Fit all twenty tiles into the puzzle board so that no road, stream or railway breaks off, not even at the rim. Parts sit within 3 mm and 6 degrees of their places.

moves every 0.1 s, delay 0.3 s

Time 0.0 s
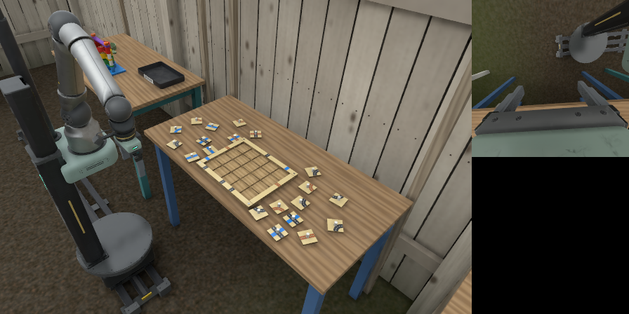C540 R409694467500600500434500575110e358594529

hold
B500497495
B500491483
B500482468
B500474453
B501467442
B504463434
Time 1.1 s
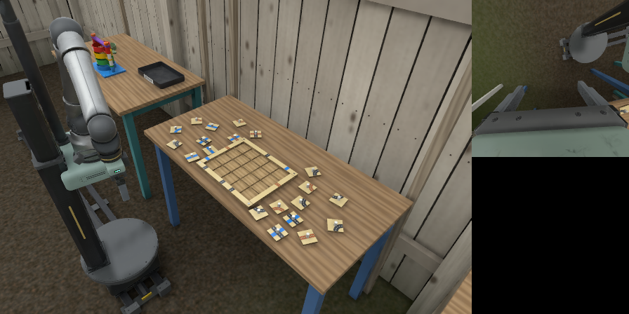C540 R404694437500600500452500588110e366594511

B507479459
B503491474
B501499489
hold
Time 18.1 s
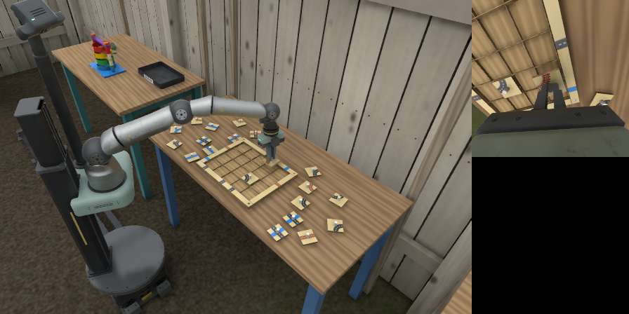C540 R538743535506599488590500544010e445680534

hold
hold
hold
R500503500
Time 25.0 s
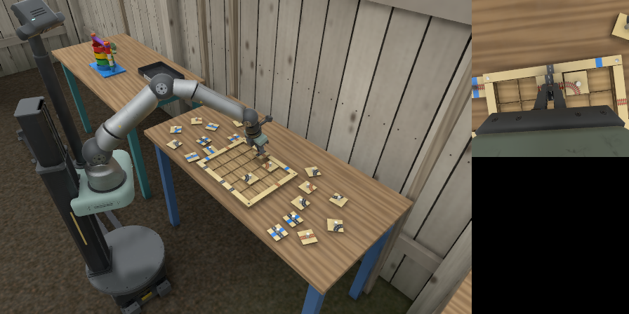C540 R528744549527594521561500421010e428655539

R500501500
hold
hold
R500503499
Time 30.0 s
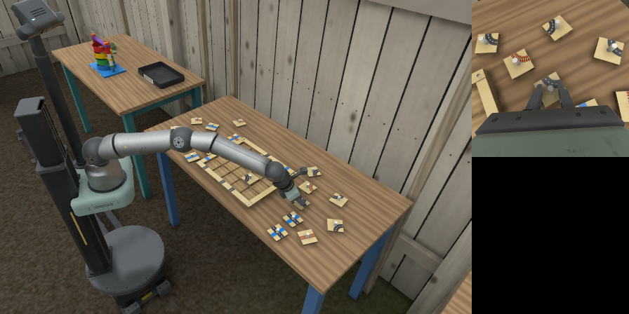C540 R565753481554583516528500404030e449689500

hold
hold
hold
hold
hold
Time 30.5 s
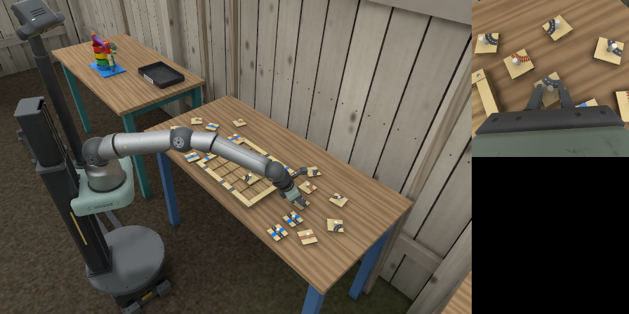C540 R565753481554583516528500404025e449689500

hold
R500493500
R500486501
R499478505500497500500
R497474511500494500500
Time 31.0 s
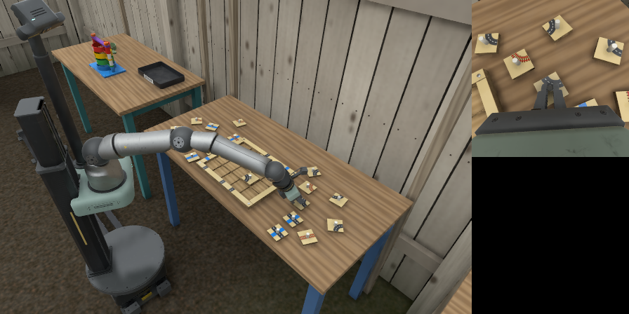C540 R565753481553583516528500404010e449689500

R491474524500487500500
R485479539500478500500
R478488550500471500500e493478512
R473496554500468500500e493480513
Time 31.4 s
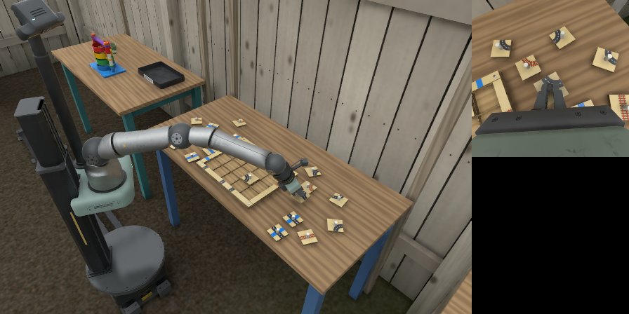C540 R564743485553583519534500406010e448685500

R468499554500467500500e493481511
R464500551501466501500e492485509
R460500547501466501500
R459501542500466500500
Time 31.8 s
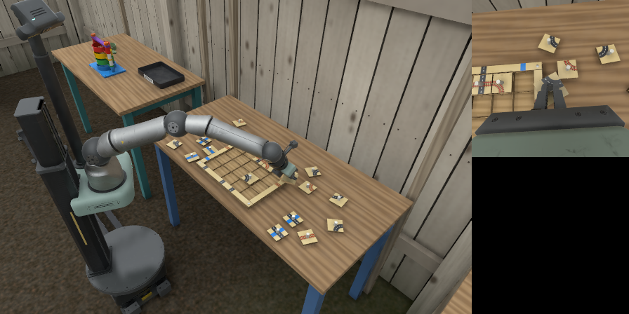C540 R554739507540583539571499429010e445675505

R457500537500466500500
R456501532500466501500
R458501526500468501500
R462503521500471501500
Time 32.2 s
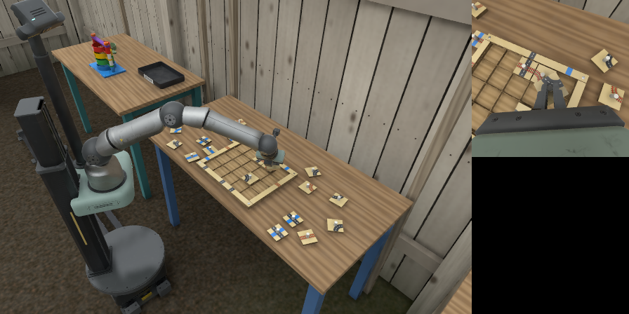C540 R537738526516583554596499473010e441667509

R472507513500478500500
R481512507500485500500
R490514503500492501500
R496515502
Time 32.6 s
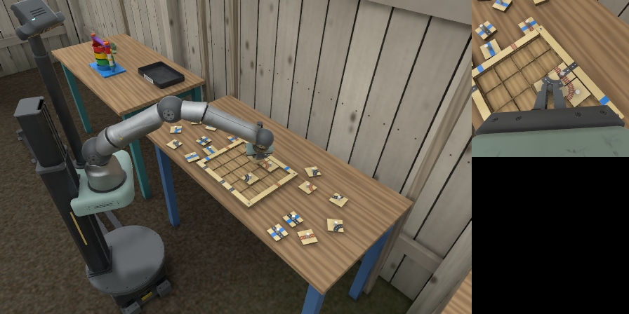C540 R519739537490583555598499518010e439664513

R499511500
R500506500
hold
R500501500
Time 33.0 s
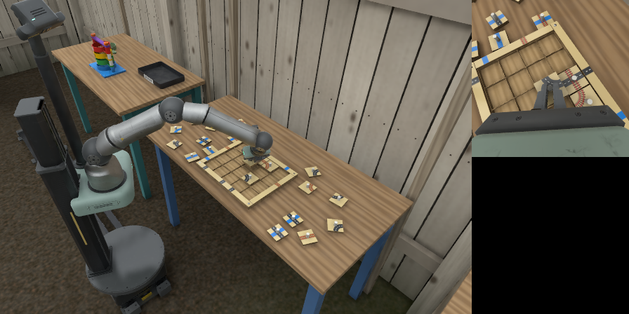C540 R515745538484583554596500528010e440665514

hold
hold
R501503499
R501506498
R501508498
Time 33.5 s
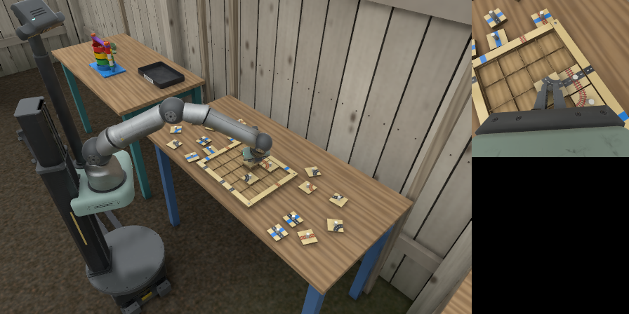C540 R515746538484583554596500528010e440666514

R501508499
R501507500
R500506500
hold
